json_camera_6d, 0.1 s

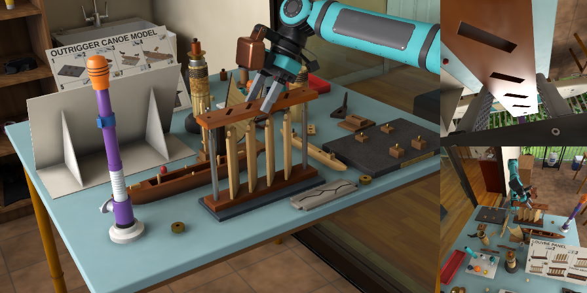R 88 -101 1294, -44 89 12, 48 35 -80, 56. Camera 724, -7 -90 -44
{"arm": {"position": [0.088, -0.101, 1.294], "rotation": [0.758, 0.293, 0.582, 0.482, 0.349, -0.804], "gripper": 0.056}}

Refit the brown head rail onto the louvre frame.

{"arm": {"position": [0.089, -0.095, 1.297], "rotation": [0.758, 0.294, 0.582, 0.482, 0.349, -0.804], "gripper": 0.046}}
